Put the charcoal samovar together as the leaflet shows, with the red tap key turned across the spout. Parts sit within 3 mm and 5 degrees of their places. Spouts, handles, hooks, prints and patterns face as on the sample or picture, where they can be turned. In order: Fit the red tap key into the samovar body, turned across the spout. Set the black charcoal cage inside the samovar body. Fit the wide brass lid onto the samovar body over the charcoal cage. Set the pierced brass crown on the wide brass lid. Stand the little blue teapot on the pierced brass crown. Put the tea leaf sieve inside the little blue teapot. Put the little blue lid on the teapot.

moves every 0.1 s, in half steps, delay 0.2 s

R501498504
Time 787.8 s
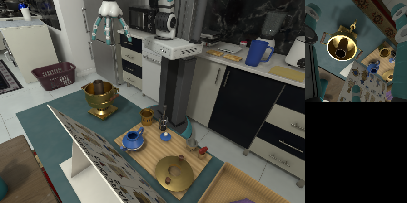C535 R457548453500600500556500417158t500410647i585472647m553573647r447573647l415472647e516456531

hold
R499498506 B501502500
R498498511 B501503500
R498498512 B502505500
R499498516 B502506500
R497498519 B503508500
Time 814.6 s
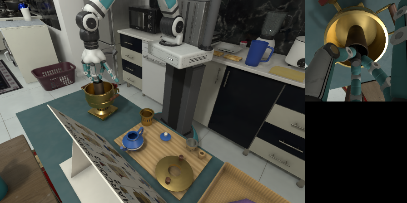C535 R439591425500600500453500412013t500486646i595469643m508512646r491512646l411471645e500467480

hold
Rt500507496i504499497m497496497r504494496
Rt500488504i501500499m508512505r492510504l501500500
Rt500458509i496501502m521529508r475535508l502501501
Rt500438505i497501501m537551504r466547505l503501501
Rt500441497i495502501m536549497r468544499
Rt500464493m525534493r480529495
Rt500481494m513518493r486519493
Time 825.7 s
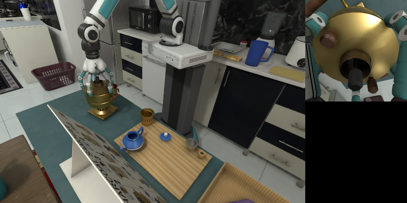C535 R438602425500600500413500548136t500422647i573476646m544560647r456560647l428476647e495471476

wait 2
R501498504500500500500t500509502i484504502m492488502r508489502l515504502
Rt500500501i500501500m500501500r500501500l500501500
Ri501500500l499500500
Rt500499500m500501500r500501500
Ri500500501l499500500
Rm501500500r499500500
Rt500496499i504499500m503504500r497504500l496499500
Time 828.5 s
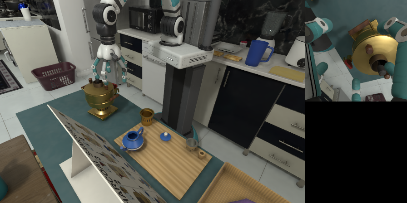C535 R463584416500600500412499548111t500433646i558481647m536550646r464550647l442481646e513462483

R575534477t500509500i495501500m497496500r503496500l505501500
R573538478t500509500i496501500m498497500r503496500l504501500
R571542478t500504500i496501500
R570550480t500505500
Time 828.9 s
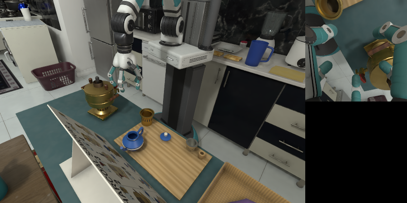C535 R478590411500600500413499548094t500442646i552483647m531543647r469543647l448483646e516462480

R564554481t500502500i497501500m498497500r502497500l503501500
R558558482t500508499i489504498m493490498r507490498l511504498
R548558486t500502500i500501500m499500500r500501500l501500500
R537556490i502499500m502502500r498503500
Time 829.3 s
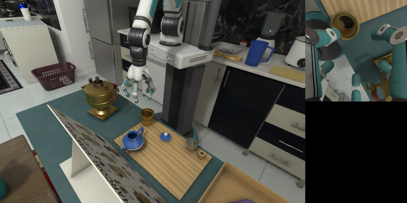C535 R494604405500600501413499548082t500448646i546485646m528539646r472538646l454485646e519466470

R525550494i505498501l495498501
R516542497r498502500
R508530501
R502520502l499500500
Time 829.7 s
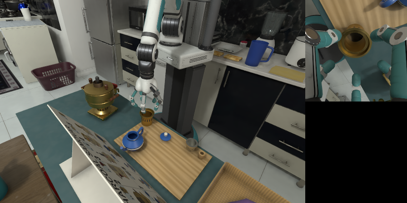C535 R500615403500600501412500548085t500449646i548484647m530540646r471541646l453484646e519471462

R500510502
hold
hold
hold
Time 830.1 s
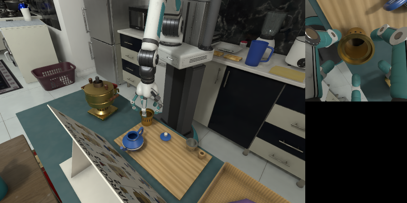C535 R501618403500600500413500548085t500449646i548484647m530540646r470541646l452484646e518472460

R501508504
R501518504
R500524502
R500522500t500502500i498501500m499499500r501499500l501501500
R500518502t500505500i495502500m497496500r503496500l505502500
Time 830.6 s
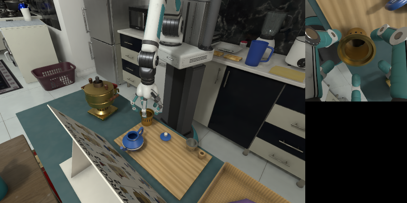C535 R501621403500600500413500548085t500449646i548484647m530540646r470541646l452484646e517474457

R500512502t500508500i492503500m495494500r505493500l508503500
R500506502t500510500i495502500m494492500r506491500l510503500
Rt500505500i495502500m497497500r503496500l505501500
Ri495501500m500501500r500501500l501500500
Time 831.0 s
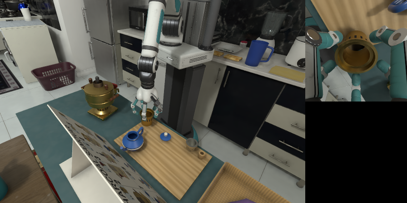C535 R501625403500600500413500548074t500455647i542486647m527536646r473536647l457486647e517476455

R501498504t500504499i494502499m496496499r504495499l505502499
Rt500508497i489504496m492490496r508489496l512504496
R501492504t500511497i485505495m490485495r511485495l516505495
R500484502t500511497
R498468502498498500500m491487496r510487495
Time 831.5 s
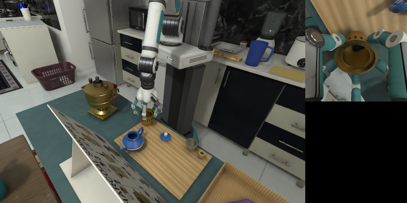C535 R501625403500600500412500548069t500459646i540487646m525535646r475534647l460487646e517476456

R494450503
R481430509500498500500m490488496
R470416515502496500500
R456410517500496500500
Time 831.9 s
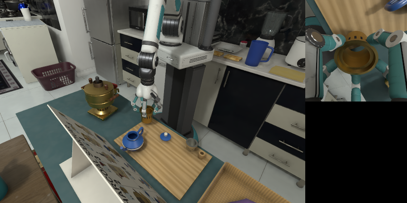C535 R500617403500600499412500547068t500459646i539487646m525534646r475534646l460487646e518471462

R447412521500496500500
R439416524500496500500
R433420523500496500500
R429422526500496500500
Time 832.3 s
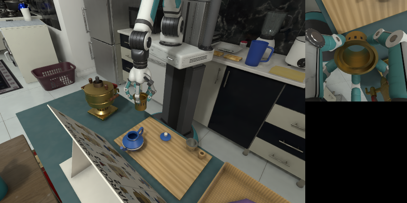C535 R491601407500600499411500545068t500459646i539487646m525534646r475534646l460487646e518465473

R428426528502496502500
R426430529502496502500
R422434529500496500500
R418438530500496500500
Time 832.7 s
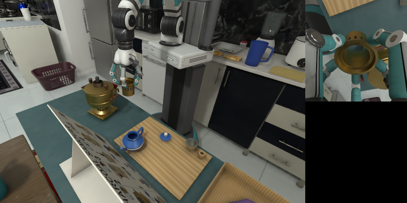C535 R474582413500600500409500542068t500459646i539487646m525534646r475534646l460487646e517460485

R416442532500496502500l514506496
R414452533500496502500
R414464533
R422488529500498500500
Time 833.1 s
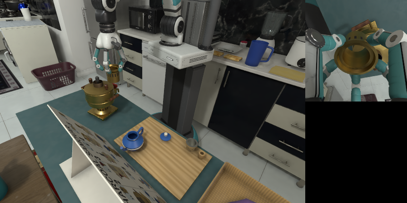C535 R456569419500600499408500539068t500459646i539487646m525534646r475534646l460487646e514460488

R435512525500496500500
R460532517
R484542511500498502500
R497536507
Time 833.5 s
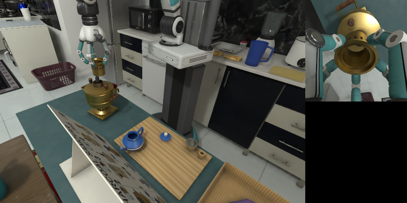C535 R440569424501600499407501537068t500459646i539487646m525534646r475534646l460487646e507462486

R501522504
R500508502
hold
hold
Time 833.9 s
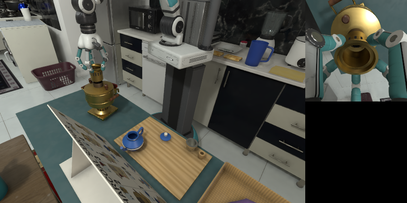C535 R439576425500600500407500536068t500459646i539487646m525534646r475534646l460487646e505463485

R502502502
R500508502
R500512502502500500500
R500514502
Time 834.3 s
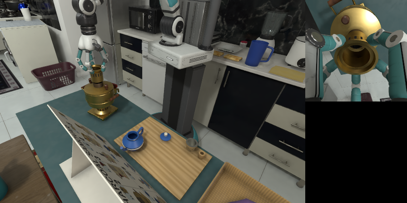C535 R439577425500600500407500536068t500459646i539487646m525534646r475534646l460487646e504464485

R500514502
R501514504
R501514504
R501514504
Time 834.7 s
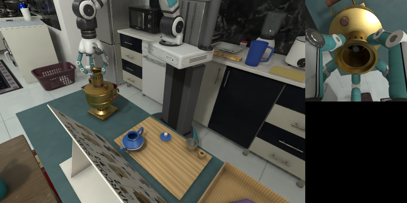C535 R439581425500600501407500536068t500459646i539487646m525534646r475534646l460487646e503465483

R500512502
R500510502i486506496m489489496r510487495
hold
hold
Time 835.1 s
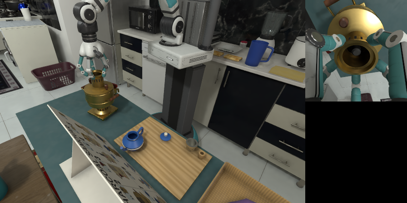C535 R438584425500600501407500536068t500459646i539487646m525534646r475534646l460487646e502466482

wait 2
Rt500505499i493502498m495494498r506494498l507503498
Rt500499500i499500500m500499500r501500500l501500500
Ri501500500m500501500r500501500l499500500
Rm500501500
Rt500499500i501500500m500501500r499500500l499500500
Rr499500500
Rt500496500i504499500m502503500r498503500l496499500
hold
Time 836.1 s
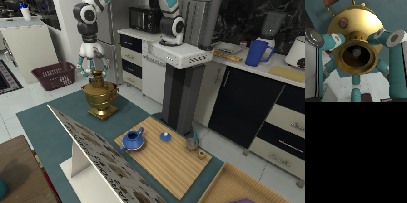C535 R439584425500600501407500536073t500457646i541487647m526537646r473536647l458487647e502466482

Rt500497500i503499500l497499500
Rt500498500i502499500m501500500r500501500
R503494504t500497500i503498500m502501500r499502500l498499500
R503484504t500496500i503498500m502502500r499502500l497498500
R502468500500498500500
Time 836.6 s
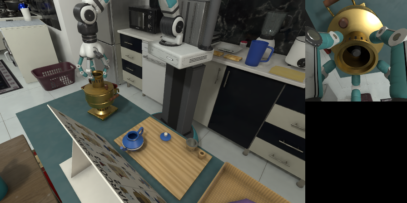C535 R439584425500600501407500536080t500452647i545486647m528539646r472539647l455486647e502465482

R505452495500494500500i502499500l498499500
R519450481500490500500t500504500i496501500m498497500r502497500l504502500
R537458457498488500500t500508500m495494500r503496500l506502500
R551478439500484500500t500507500i495502500m497495500l505502500
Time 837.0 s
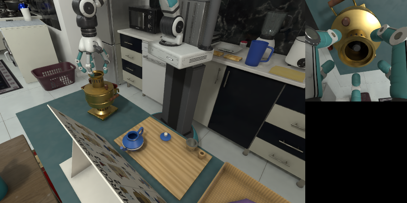C535 R440575423500600501405500532083t500450647i547485647m529540646r471540647l453485647e505463484

R559498427500482498500t500505500i495502500m497496500r503496500l505501500
R562516425500482498500t500504500i495502500m497496500r503496500l505501500
R562526425498482500500t500501500i499500500m499500500r501499500l501500500
R563532427498482500500t500504499i494502499m497495499r504495499l506502499
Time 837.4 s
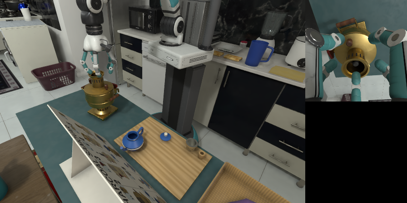C535 R453574407500600501402500520069t500458647i541487647m525534646r475535647l459487647e508465478

R561538429500482500500t500501500i499500500m500499500r501499500l501501500
R559544431500482498500t500503499i496501499m498497499r502497499l504501499
R557548432498482498500t500499500i500500501m500501500r500500501l499500500
R554552434498482500500
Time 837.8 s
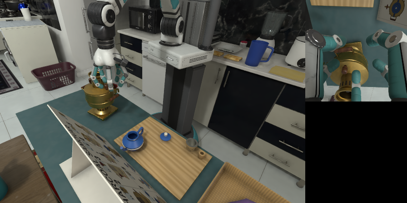C535 R466583391500600501400500506063t500461646i538488646m523532646r477532646l462488646e509470467

R554556436498480500500t500499501l499500501
R553560438498480500500m500500501
R549566443498482500500i500500499
R542568450498484498500
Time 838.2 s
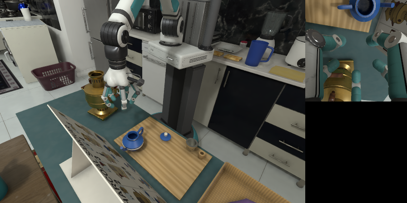C535 R478596376500600501400500492064t500460647i538488647m523533646r477532647l462488647e511478455

R534568460498484498500
R525560469498486500500
R517552483498490500500
R509538492498492500500
